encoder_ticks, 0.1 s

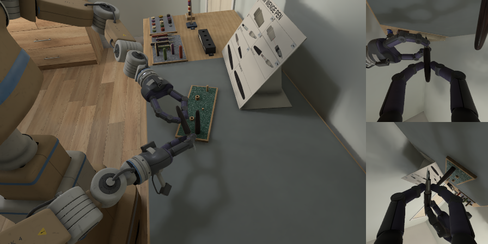R joints 60 30 -87 85 7 -8 -65, 579 -30 112, 67 72 -20, -64 42 -64, 7, tips 0 -10 145, 0 13 146. L joints 65 32 -87 93 3 -12 -16, 556 11 151, 62 -76 -21, 76 65 -10, 9, tips 0 13 145, 0 -12 146. Torso joints 459. Base. Camera 601 -396 560, -7 69 -72, 100 5 -5
2735,2387,1058,3011,2133,1958,1303,7,0,-10,145,0,13,146,2788,2412,1058,3110,2079,1915,1865,9,0,13,145,0,-12,146,459,0,0,2048

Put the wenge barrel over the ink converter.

2736,2387,1059,3012,2133,1958,1303,0,0,9,136,0,-19,127,2818,2413,1036,3052,2059,2037,1804,0,0,2,140,0,6,138,459,0,0,2048
